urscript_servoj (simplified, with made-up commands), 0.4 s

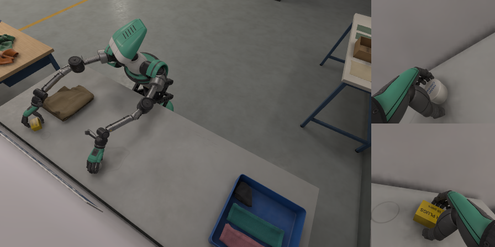R joints 112 31 -101 41 79 -41 49, 841 -321 24, 26 19 -95, 89 -44 16, 67, tips 15 6 124, 21 87 125, 4 89 125, -12 90 122, -27 91 109. L joints 99 20 -57 38 41 -57 27, 842 254 28, 18 3 -98, -97 -16 -18, 79, tips 15 0 124, 21 -95 125, 4 -95 125, -12 -93 122, -28 -94 108. Torso joints 112. Base. Camera 982 913 1161, -51 -25 -82, -51 86 5
right: servoj([1.9573, 0.5465, -1.7618, 0.7130, 1.3790, -0.7203, 0.8569])
right: rq_move(76)
right: set_thumb([0.015, 0.006, 0.124])
right: set_index([0.021, 0.087, 0.125])
right: set_middle([0.004, 0.089, 0.125])
right: set_ring([-0.012, 0.090, 0.122])
right: set_little([-0.027, 0.091, 0.109])
left: servoj([1.7194, 0.3427, -1.0026, 0.6695, 0.7123, -0.9891, 0.4747])
left: rq_move(44)
left: set_thumb([0.015, 0.000, 0.124])
left: set_index([0.021, -0.095, 0.125])
left: set_middle([0.004, -0.095, 0.125])
left: set_ring([-0.012, -0.093, 0.122])
left: set_little([-0.028, -0.094, 0.108])
set_torso([0.112])
set_base([0.000, 0.000, 0.0000])

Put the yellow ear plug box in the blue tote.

right: servoj([1.9533, 0.5380, -1.7570, 0.6949, 1.3883, -0.7257, 0.8395])
right: rq_move(80)
right: set_thumb([0.015, 0.008, 0.124])
right: set_index([0.021, 0.086, 0.125])
right: set_middle([0.004, 0.087, 0.125])
right: set_ring([-0.012, 0.088, 0.122])
right: set_little([-0.027, 0.089, 0.110])
left: rq_move(87)
left: set_thumb([0.015, -0.013, 0.125])
left: set_index([0.021, -0.086, 0.125])
left: set_middle([0.004, -0.089, 0.125])
left: set_ring([-0.012, -0.090, 0.122])
left: set_little([-0.028, -0.092, 0.109])
set_base([0.000, 0.000, 0.0001])
